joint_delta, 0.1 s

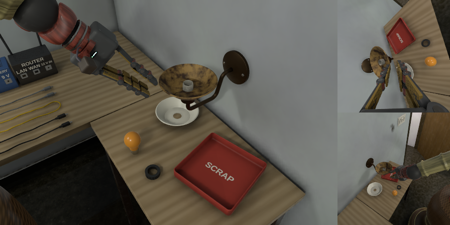R joints -39 -40 84 86 -60 31 0, 512 235 268, 66 -4 -75, -75 3 -66, 20. Torso joints 258. Camera 438 -292 662, 17 71 -68, 96 -27 -5

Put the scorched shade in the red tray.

R487499497498457516559500
